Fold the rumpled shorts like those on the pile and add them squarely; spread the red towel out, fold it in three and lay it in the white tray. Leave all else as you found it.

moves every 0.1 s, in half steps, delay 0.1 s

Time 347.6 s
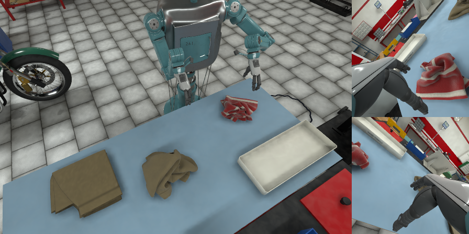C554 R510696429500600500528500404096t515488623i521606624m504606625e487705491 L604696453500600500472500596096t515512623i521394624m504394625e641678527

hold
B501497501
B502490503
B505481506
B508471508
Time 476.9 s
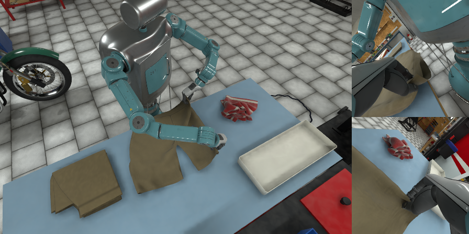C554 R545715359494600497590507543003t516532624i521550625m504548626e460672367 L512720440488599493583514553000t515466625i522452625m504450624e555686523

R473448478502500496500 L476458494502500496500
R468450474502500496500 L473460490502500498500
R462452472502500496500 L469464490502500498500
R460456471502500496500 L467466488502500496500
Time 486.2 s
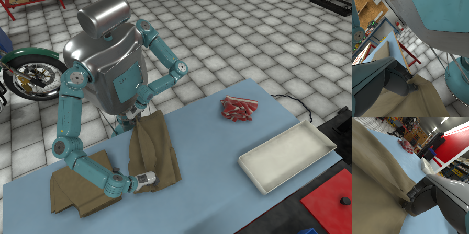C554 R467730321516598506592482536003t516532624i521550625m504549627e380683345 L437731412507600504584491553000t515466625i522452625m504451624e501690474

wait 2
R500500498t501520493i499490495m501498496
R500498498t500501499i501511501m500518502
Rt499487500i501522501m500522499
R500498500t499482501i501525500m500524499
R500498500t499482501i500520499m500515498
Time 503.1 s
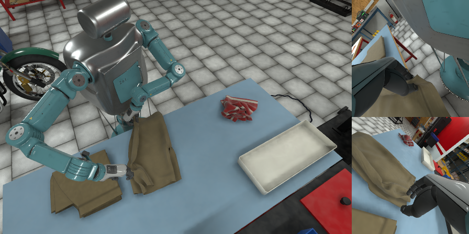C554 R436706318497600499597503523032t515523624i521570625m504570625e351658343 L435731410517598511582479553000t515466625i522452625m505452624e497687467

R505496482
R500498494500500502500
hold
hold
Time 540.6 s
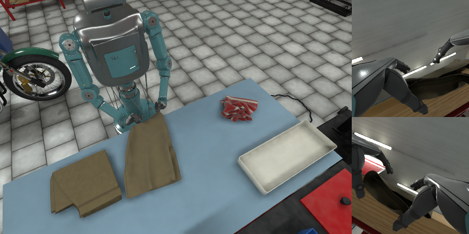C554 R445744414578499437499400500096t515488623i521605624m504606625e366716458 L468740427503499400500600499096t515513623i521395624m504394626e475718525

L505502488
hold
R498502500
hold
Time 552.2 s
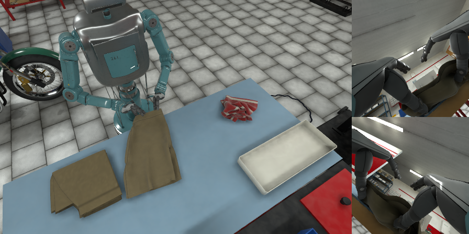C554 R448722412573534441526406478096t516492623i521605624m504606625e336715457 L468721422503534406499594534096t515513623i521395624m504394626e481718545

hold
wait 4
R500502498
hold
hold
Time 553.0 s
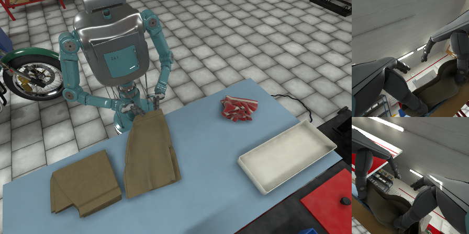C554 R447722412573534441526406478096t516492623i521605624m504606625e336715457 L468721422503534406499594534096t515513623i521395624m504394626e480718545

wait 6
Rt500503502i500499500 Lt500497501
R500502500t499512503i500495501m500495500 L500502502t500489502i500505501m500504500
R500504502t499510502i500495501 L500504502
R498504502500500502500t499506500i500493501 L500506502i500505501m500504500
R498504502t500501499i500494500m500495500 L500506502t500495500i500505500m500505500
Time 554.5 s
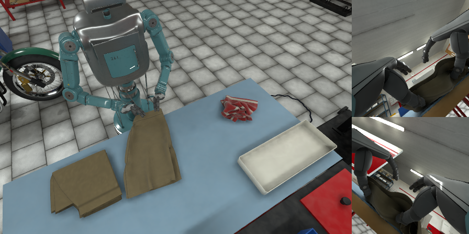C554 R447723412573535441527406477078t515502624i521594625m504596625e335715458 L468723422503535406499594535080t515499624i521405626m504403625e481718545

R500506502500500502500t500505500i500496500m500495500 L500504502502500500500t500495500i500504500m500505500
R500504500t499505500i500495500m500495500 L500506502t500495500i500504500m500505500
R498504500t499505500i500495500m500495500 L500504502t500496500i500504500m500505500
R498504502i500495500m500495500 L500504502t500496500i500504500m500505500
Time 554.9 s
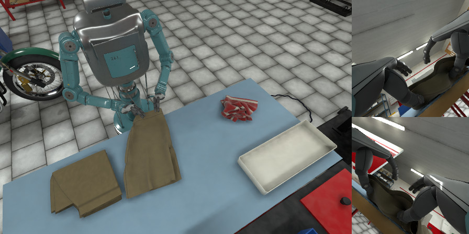C554 R447725413572536441528407477066t515508624i521588625m504590625e335715458 L468724423503536407499593536069t515493624i521410626m504409625e480718546

R498504502t500504500i500495500m500495500 L500504502t500496500i500504500m500505500
R498504502502500502500t500504500i500495500m500495500 L500506502502500500500t500496500i500504500m500505500
R498506502t500504500i500495500m500495500 L500506502t500496500i500504500m500505500
Rt500504500i500495500m500495500 L498504502t500496500i500504500m500505500
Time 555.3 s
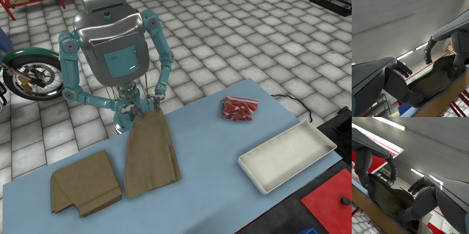C554 R446726413572537441529407476056t515512624i521582625m504584625e335715458 L468725423503536407499593536060t515489624i521415626m504415625e480718546

R500506502t500504500i500495500m500495500 L498504504t500496500i500505500m500505500
R498506502t500504500i500495500m500495500 L500504502502500500500t500496500i500505500m500505500
R498504502t500504500i500495500m500495500 L500506502t500496500i500505500m500505500
R498504500t500504500i500495500m500495500 L500506502i500505500m500505500
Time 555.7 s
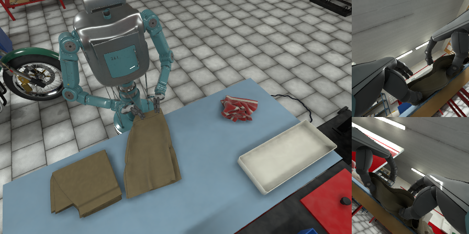C554 R446727414572537441529407476046t515516624i521576625m504578625e335715458 L468726424503537407499593537050t516485624i521420626m504421626e480718547

R500506500502500502500t500504500i500495500m500495500 L500506504t500496500i500505500m500505500
R500504502t500504500i500495500m500495500 L500504502i500505500m500505500
R498504502t500504500i500495500m500495500 L500504502502500500500t499496500i500506500m500505500
R498504502t500504500i500495500m500495500 L500504502t499496500i500506500m500505500
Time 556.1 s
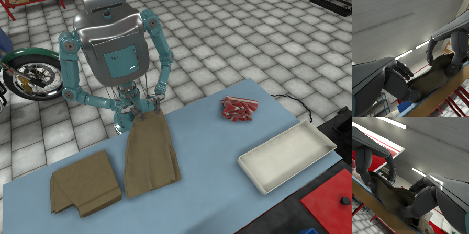C554 R446728414572538442530408476036t516520624i521570625m504572625e334715459 L468727424503537407499593537040t516482625i521426626m504427625e480718547

R498506502t500504500i500495500m500495500 L500506502t500496500i500506500m500505500
R498506502500500502500t499505500i500495500m500495500 L500506502t500495500i500506500m500505500
R498506502t499505500i500495500m500495500 L500506502502500500500t500495500i500506500m500505500
R498504502t500505500i500494500m500495500 L500506504t500495500i500506500m500505500
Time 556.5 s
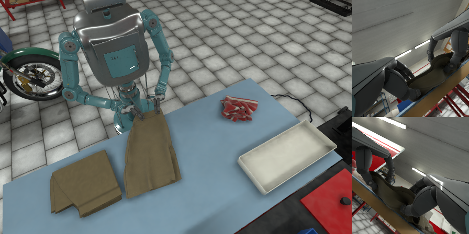C554 R445729414571539442530408476027t516524625i521565626m504567625e334715459 L468728425503538408499592538031t515478625i521433626m504432626e480718547

R498506502t500505500i500494500m500495500 Lt500495500i500506500m500506500
R498506502502500500500t500505500i500494500m500495500 L500504502t500494500i500506500m500506500
Rt500505500i500494500m500494500 L500506502t500494500i500506500m500506500
R500504502500500502500t500506500i500494500m500494500 L500506502502500498500t500494500i500506500m500506500
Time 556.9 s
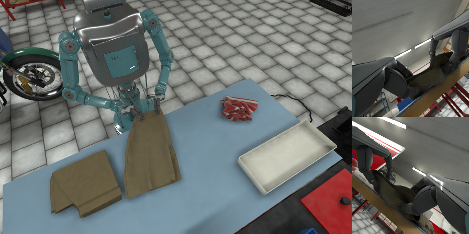C554 R445730415571539442530408475014t515530625i521558626m504560626e334715459 L468730425503539408499592539016t515471625i521441626m504439626e480718548

R500506502500500502500t500506500i500493500m500494500 L500504502t500494500i500506500m500506500
R498506502t500506500i500493499m500494500 L500504502t500494500i500507500m500506500
R498506502t500507499i500492498m500494499 L500506502t499494499i500507499m500506499
Rt500504499m500493499 L500506502502500500500t499493499i500507498m500506499
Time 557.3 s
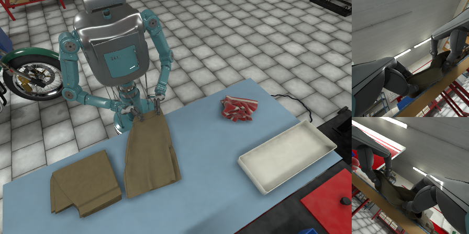C554 R444731415571540442531408475006t515533626i521553626m504554626e334715459 L468731426503540408499592540004t516466625i521447626m504446626e480718548

R500502500i500496499m500493499 Lt500492499m500506499
Rt500511497i499493497m500497498 Lt500495499i500504499m500501500
Rt501522493i498487495m501495496 Lt501484495i499511496m501505497
Rt503533487i497480491m501492494 Lt502473490i498518492m501509495
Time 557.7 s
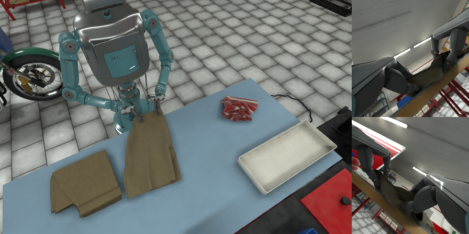C554 R444732415571540442531408475004t515532626i521551626m504550626e334715459 L468731426503541409499591541002t515466626i522448626m504449626e480718548

Rt504535485i498479490m501490494 Lt503467485i497523489m501512494
hold
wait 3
Le494502502
Le478508505
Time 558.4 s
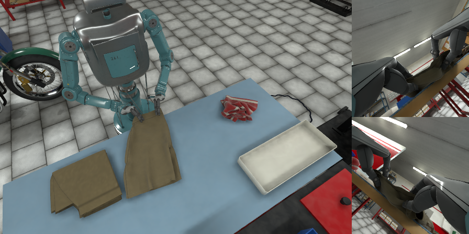C554 R444732415571540442531408475002t515534625i521550626m504551625e334715459 L468731426503541409499591541000t515465625i521450626m505450626e480718548

Le463510508
Le460508505
Le462506504
Le462506504
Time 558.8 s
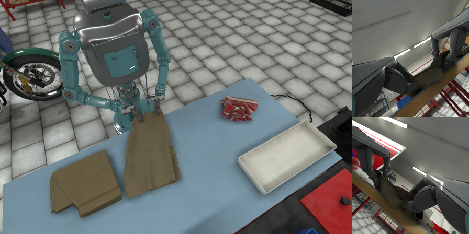C554 R444731415571540442531408475002t515534625i521550626m504551625e334715459 L468731426503541409499591541000t515465625i521450626m505450626e472720550

Le464506502
Le466504500
Le466504500
Le466504498
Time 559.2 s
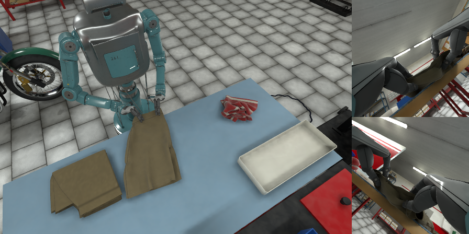C554 R444732415571540442531408475002t515534625i521550626m504551625e334715459 L468731426503541409499591541000t515465625i521450626m505450626e466721550

Le466502498
Le464502496
Le464500494
R498494502502500502500 L498492502502500500500e478500501
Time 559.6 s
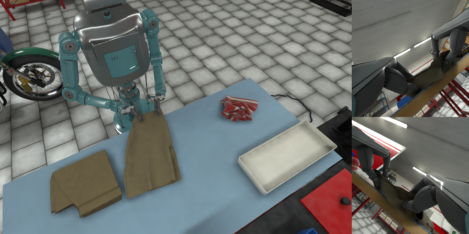C554 R444732415571540442531408475002t515534625i521550626m504551625e334715459 L468731426503541409499591541000t515465625i521450626m505450626e457722549

R496482506504500506500 L498482506506500500500e499498512
R491468509507502508500 L495468510508500501500
R489456511509502511500 L493456510512500501500
R489448511511502511500 L491448509514500501500
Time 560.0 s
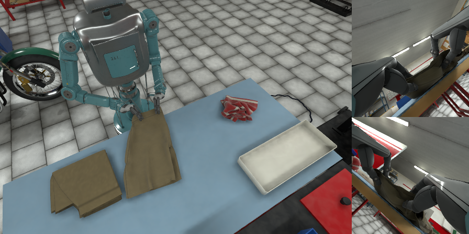C554 R443727416568546443535411471002t515534625i521550626m504551625e330715464 L467727427503545411499589545000t515465625i521450626m505450626e460721552

R490442507511500513500 L492442507518502501500
R490436501513500517500e482484465 L492438503522500501500
R490436497517500521500 L492438501526500502500m500510494
R490442495520498525500 L490440497530500500500
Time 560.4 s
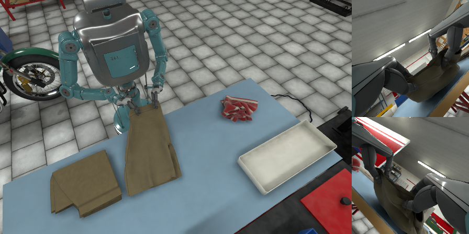C554 R441715418563557448544418463001t515534625i521550626m504550625e327713458 L465715429502557418498582557000t515465625i521450626m505450626e478719551

R490444495520498527500 L490440497534500500500
R488446493520498527500 L490442495534500500500e569472420
R489446491520498527500 L490444493532502500500
R491448489520500527500 L495446492532502500500
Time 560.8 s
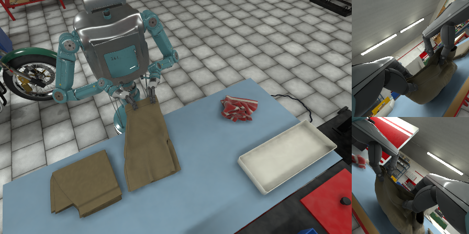C554 R439703418552575459558434453001t516534625i521550626m504550625e330704441 L462703429501574433497567574000t515465625i521450626m504450626e492713536

R493450486520500527500 L497448488534500500500
R497450480518500527500 L499448484534500500500
R498452476518500527500 L499448480532500500500
R500456474518500527500 L503454480532500500500e512444401
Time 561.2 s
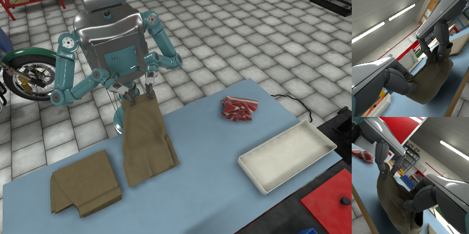C554 R438693416538588471570453446001t516534625i521550626m504550625e340695428 L461693427500588452497548588000t515465625i521450626m504450625e495706514

R502460472518502525500 L505458478530500500500e514440413
R502466474515502521500 L507466480524500500500
R499474478511502517500 L507472484518500499500
R497484484507502510500 L505482490512500499500
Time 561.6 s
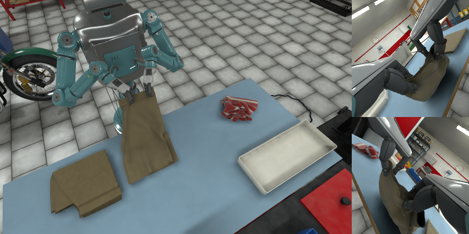C554 R438686413525595482576469443001t516534625i521550626m504550625e348688421 L461686424500595469497531595000t515465625i521450626m504450625e496698502

hold
R497498492
hold
hold
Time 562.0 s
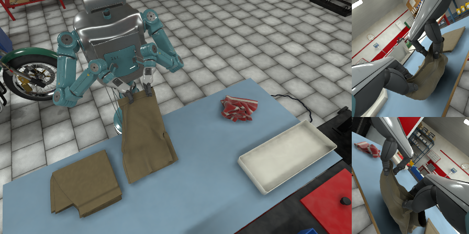C554 R439684412521597485577474442001t516534625i521550626m504550625e350685420 L461684423500596474497526596000t515465625i521450626m504450625e496695498

hold
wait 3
R499508490503504508500 L504504494506500498500e506488492
R501512488507506512500 L504508492512498499500e509480485
R505514486507506514500 L505512490516498499500e509476483
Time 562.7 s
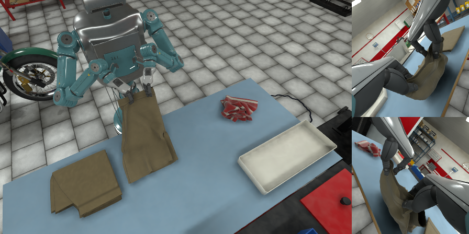C554 R439685411518597487578477441001t516534625i521550626m504550625e351685419 L461685422500597476497524597000t515465625i521450626m504450625e496694497

R505514486507506512500 L505512490516496499500e507476484
R505514488507504512500 L503512490516496501500e505476484
R503514488507504512500 L502510492514498501500e505480486
R503508490505504508500 L502506494e503488490
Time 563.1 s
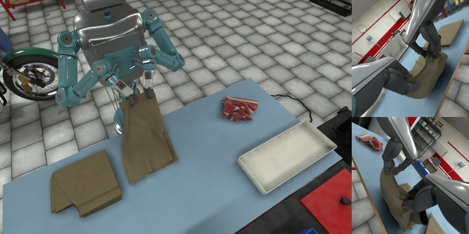C554 R440688410509599492578488439001t516534625i521550626m504550625e356683418 L462688421501599488494512599000t515465625i521450626m504450625e498688493

L500502496e502494496
L500500498
L500500498500500500500
hold
hold
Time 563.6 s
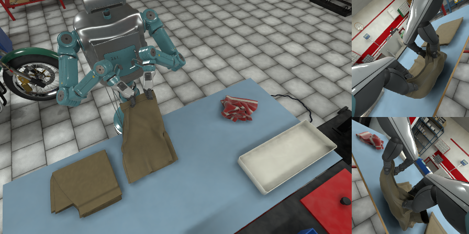C554 R440688410508599494578490438001t516534625i521550626m504550625e357683418 L462688421501599489494511599000t515465625i521450626m504450625e498688493

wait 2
B505500500
B515499500
B529499500
B541499500
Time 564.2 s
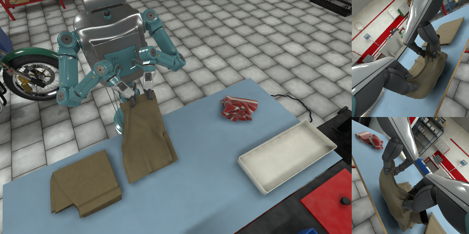C554 R441688408508599493578490438001t516534625i521550626m504550625e358683416 L462688419501599489494511599000t515465625i521450626m504450625e499688490

B551499499
B558499499
R498502494 B562499499
L502500496 B562499499
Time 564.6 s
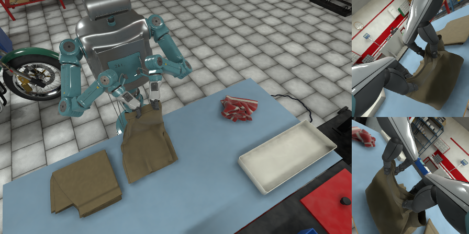C554 R451688389508599493578490438001t516534625i521550626m504550624e368683397 L472688400501599489494511599000t515465625i521450626m504450625e509688472

B559499499
B553499500
B545499500
B534499500
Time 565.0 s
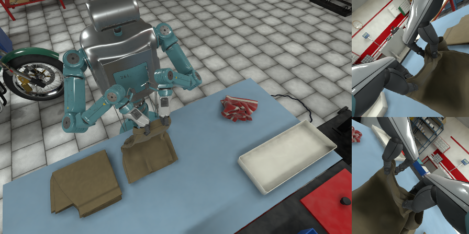C554 R463688365508600494578490438001t516534625i521550626m504550625e379683374 L484688376501599490494510599000t515465625i521450626m504450625e521688448

B521499499
B508500500
hold
hold
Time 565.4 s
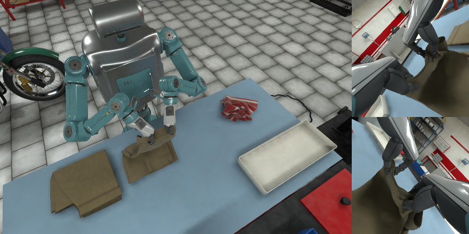C554 R467689355508600494578490438001t516534625i521550626m504550625e384683365 L489688367501599490494510599000t515465625i521450626m504450625e526688439

hold
hold
hold
hold
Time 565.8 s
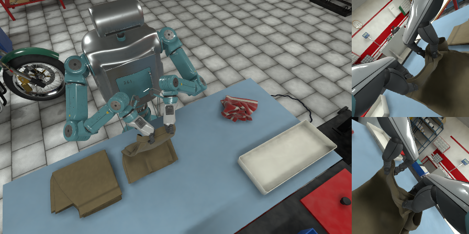C554 R467688356508600494578490438001t516534625i521550626m504550625e384683365 L489688367501599489494511599000t515465625i521450626m504450625e525688439

R500500500500500500500 L500500500
hold
hold
hold
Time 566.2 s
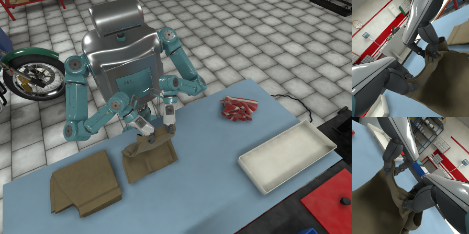C554 R467688357508599494578490438001t516534625i521550626m504550624e384683365 L489688368501599489494511599000t515465625i521450626m504450625e526688439

hold
hold
hold
hold
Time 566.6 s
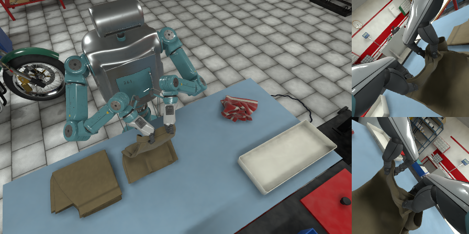C554 R467688356508599494578490438001t516534625i521550626m504550624e384683365 L489688367501599489494511599000t515465625i521450626m504450625e526688439

hold
R502506492502500502500 L504506494504500500500
R507512486504502506500 L507512486508498501500e508486495
R513520479507502508500 L511518477510498501500e513476491
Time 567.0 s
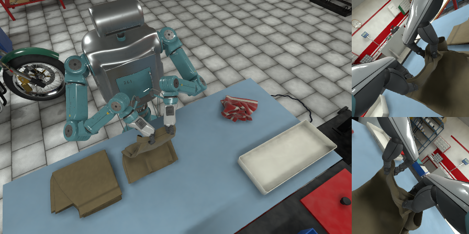C554 R468690355506600495577492437001t516534625i521550626m504550624e385683365 L489689366500600492494508599000t515465625i521450626m504450625e526687439

R516524473507502510500 L516524473512498501500e509478491
R518528469509502511500 L516530469516496501500e505476486
R518532467509502513500 L516534467518496501500e505470484
R518536467511502513500 L516536465518496501500e505468482
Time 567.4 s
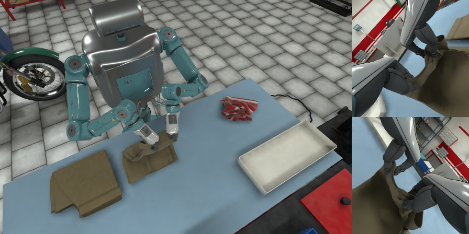C554 R471695350499600501577501436001t516534625i521550626m504550624e388682365 L492695361500600501492499600000t515465625i521450626m504450625e527683437

R518536467511502513500 L518536467516498503500e503470482
R518538469509502511500 L518538467514498503500e495478484
R516538469507502510500 L518538469512496501500
R514538469507504508500 L516540471512496501500
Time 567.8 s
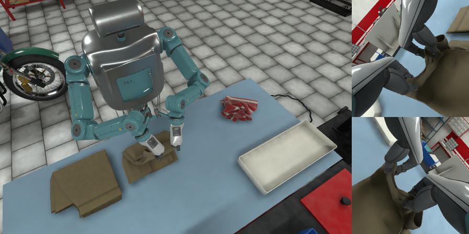C554 R475704343489599509575514436001t516534625i521550625m504550624e395680365 L496703354498599514490486598000t515465625i521450625m504450625e526676432

R514540469507504508500 L516542471512498501500
R516542471507502510500 L516542471512498501500
R514544473507502510500 L514542473512498501500
R511544477505504508500 L513544477512496501500
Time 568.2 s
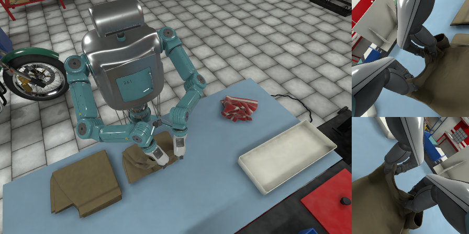C554 R478711338484598515573522436001t516534625i521550625m504550624e400679366 L498711349496598521489478597000t515465625i521450625m504450625e522675429

R511546481503504510500 L511544479512496499500
R511546483503504510500 L509546481510494497500
R509546485501506512500 L507546482510494495500
R509544487499506512500 L505544486512494495500e464480474
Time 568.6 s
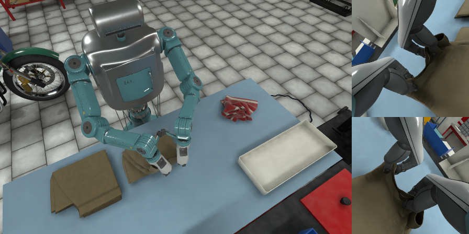C554 R480721334481596522572528436001t516534625i521550625m504550624e405679368 L501721344493596527488472595000t515465625i521450626m504450625e517675426

R509540491499506512500 L505540488512494493500e462472474
R506534494499506514500 L503534490511492491500e461472476
R504524496 L500524494e463478478
R504514500 L498514498509494489500e469482482
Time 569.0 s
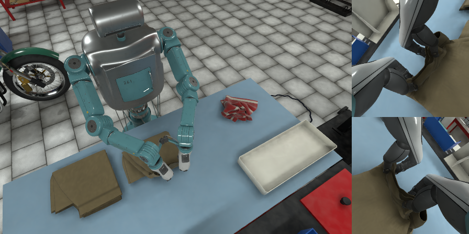C554 R480728331480594526570532437001t516534625i521550625m504550624e410678370 L502728342490595530488469594000t515465625i521450626m504450625e512672423

L498506500
hold
hold
hold
hold
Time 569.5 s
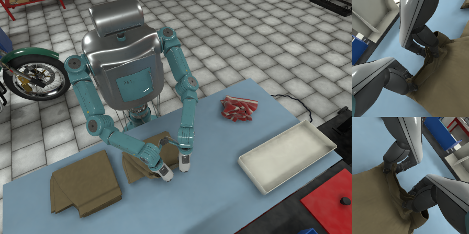C554 R481730331480594526570532436001t516534625i521550625m504550624e411678370 L502729342490595530488469594000t515465625i521450626m504450625e511671422

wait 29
R502498502496504508500t502529489i498484493m500496498 L498500504506494492500t503473489i498516493m500505497
R502498502498506504500t500505498i500507501m500513502 L498500504504494498500t501496498i501491502m500486501
R500496500498506498500t498477500i500534502m500531502 L500498504504494502500t500525501i500468502m500470502
R498496500500502494500t498467499i499537500m500535501 L500496502500496504500t499533500i499460500m500461500e512494503
R498496498502502492500t499465498i498537497 L500496502498498506500t500536499i499468498
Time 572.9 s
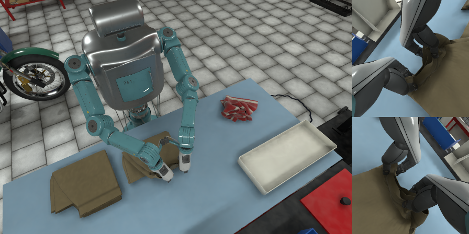C554 R481729331483595527569531435026t516527626i522567628m504568627e409680370 L502729342487594531487468594025t515473626i522434628m504431627e513671423

R500496500504502492500t500482498i499518497m500516498 L502496502498498508500t500519498i499482497m500483498
Ri500507499m500508499 L502498502498498506500t500506499m500494499
R498500500502500498500t501500500m500505499 Li499498500
Rt500501501 L500500500
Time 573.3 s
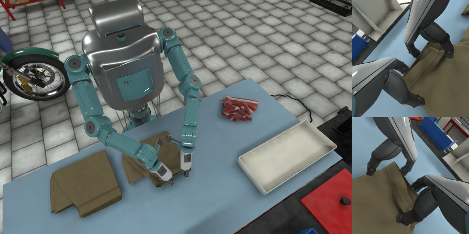C554 R481729331487595529570530435075t515501624i521593625m504590625e408680370 L502729343483594529487469594075t515499625i521408625m504408626e515672424

hold
hold
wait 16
R500500502 L500502502
hold
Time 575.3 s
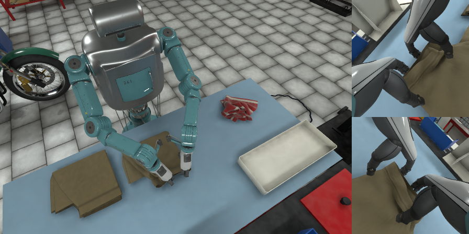C554 R481729331487595530570530435075t515502625i521592626m504592625e408680370 L502729343483594528487469594075t515498625i521408626m504408625e515672424

hold
hold
R500488496498500496500 L502488498496500502500
R499476492497500492500 L506474496492500503500
